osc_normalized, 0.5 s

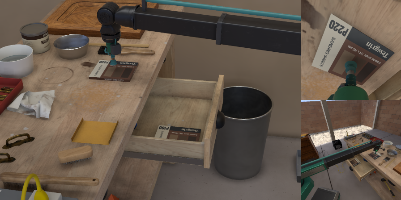R 677 -784 192, 0 0 -100, -100 2 0, 40. Camera 1382 674 1032, -43 -73 -53, -85 53 -5

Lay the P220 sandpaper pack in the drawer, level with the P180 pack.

[0.000, 0.005, -0.133, 0.000, 0.000, 0.000, 1.00]
